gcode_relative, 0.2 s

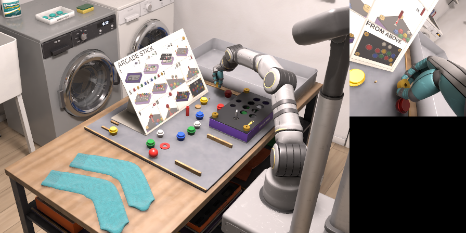R 561 -379 80, 0 0 -100, 84 -55 0, 17, tips 12 25 105, 18 54 105, 3 55 105. Base. Camera -305 1063 1023, 50 -66 -55, -79 -61 1

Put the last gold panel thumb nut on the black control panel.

G91 G1 X-41.1 Y-6.3 Z17.2 A0.0 B0.0 C6.4 S2.2
M100 (thumb) -0.1 2.3 -0.2
M100 (index) -0.3 -1.7 -0.4
